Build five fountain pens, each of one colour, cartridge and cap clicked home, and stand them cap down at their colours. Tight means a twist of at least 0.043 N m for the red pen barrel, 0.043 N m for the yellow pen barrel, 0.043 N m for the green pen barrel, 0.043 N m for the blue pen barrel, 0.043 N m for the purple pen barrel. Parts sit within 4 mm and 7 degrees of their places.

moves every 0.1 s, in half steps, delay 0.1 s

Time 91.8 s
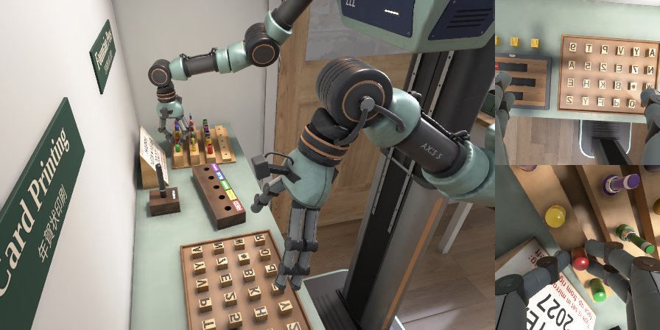C534 R436638495508600499598492480013t500484646i512515647m488515646e509559497 L508588335464593490473500596126t500575645i512426647m488426647e598572347

Rt500501500i500495500m500495500
R502498500t500500499i500495500m500495500
R502494500i500500499m500495500
R502470500t500510497i500495498m500496498
R500444500t500517493i500489495m500490495
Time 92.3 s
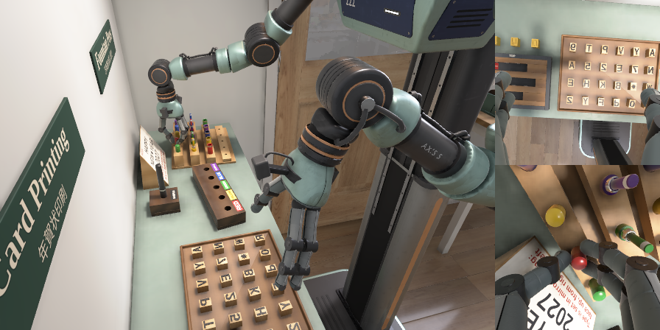C534 R436637495508600499598492480008t500485646i512511647m488510647e509559497 L508588335464593490473500596126t500575645i512426647m488426647e598572347

R502436500t500522490i500484493m500486493
R504438501t500519491m500485493
R504440503i500484493
R504434511498498500500
R513438536
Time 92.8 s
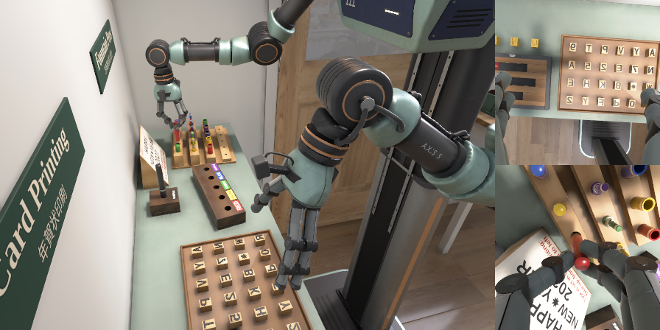C534 R436622495507600499598492480003t500490645i512510646m488509646e511559501 L508588335464593490473500596126t500575645i512426647m488426647e598572347

R524450566
R533472590500498500500
R534488600
R530500585
R523500564
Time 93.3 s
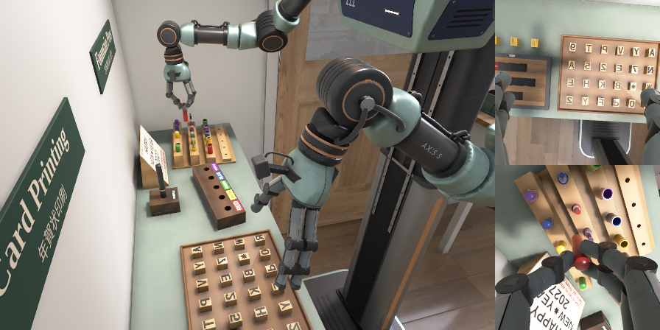C534 R442613515507600498598493481003t500490645i512510646m488509646e517554519 L508588336464593490473500596126t500575645i512426647m488426647e598572347

R513500534500500498500
hold
hold
hold
R504506499502498502500
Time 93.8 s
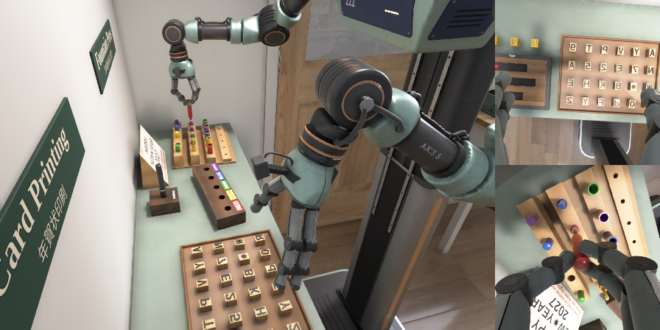C534 R444614521508600498598492481003t500490645i512510646m488509646e519551525 L507588335464593490473500596126t500575645i512426647m488426647e598572347

R504516501
R504526499
R502530498
R502534498
R502532498
